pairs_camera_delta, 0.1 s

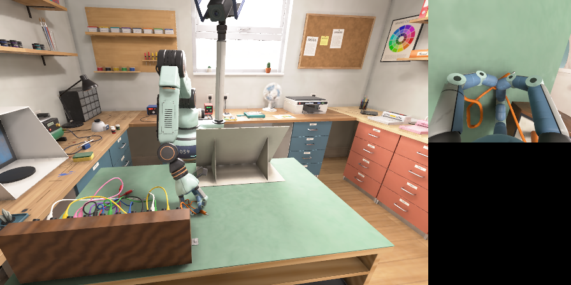R -49 257 728, 48 87 7, -3 10 -100, 3, tips 0 -13 131, 2 1 129, -10 9 131. Base. Camera 1339, 1 -93 -38

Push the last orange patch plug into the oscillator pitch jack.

position x=+1 y=+2 z=+0 rotation rx=-0.1 ry=+0.0 rz=-0.1 grip=-3 thumb thumb_x=+0 thumb_y=+4 thumb_z=-1 index index_x=-2 index_y=-1 index_z=+0 middle middle_x=+3 middle_y=-4 middle_z=-3
